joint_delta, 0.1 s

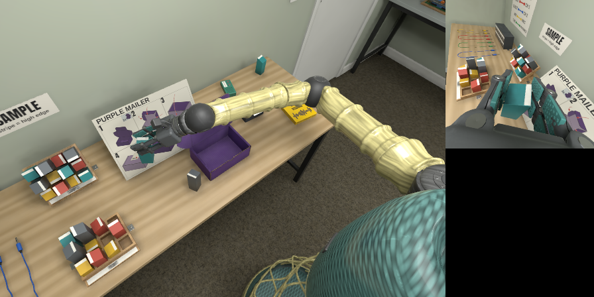R joints 73 31 107 109 47 51 38, 817 124 337, 60 61 -52, 71 -70 -1, 39. Torso joints 741. Base. Camera 303 332 1053, 35 -44 -83, -74 -67 4

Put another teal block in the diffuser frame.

R493470478477534452438491
